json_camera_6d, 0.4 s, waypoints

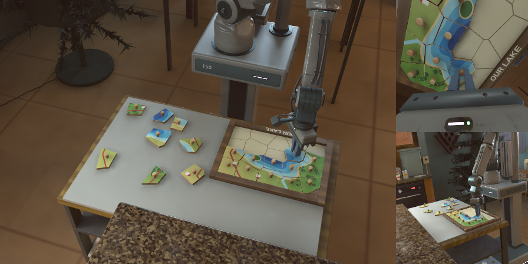R 312 59 1378, 0 69 72, -26 -70 67, 11. Base. Camera 1864, 0 -69 -72
{"arm": {"position": [0.312, 0.059, 1.378], "rotation": [-0.966, 0.185, -0.180, -0.258, -0.696, 0.670], "gripper": 0.011}, "base": [0.000, 0.000, 0.000]}

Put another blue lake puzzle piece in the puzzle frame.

{"arm": {"position": [0.313, 0.061, 1.378], "rotation": [-0.966, 0.186, -0.180, -0.259, -0.696, 0.670], "gripper": 0.030}, "base": [0.000, 0.000, 0.000]}
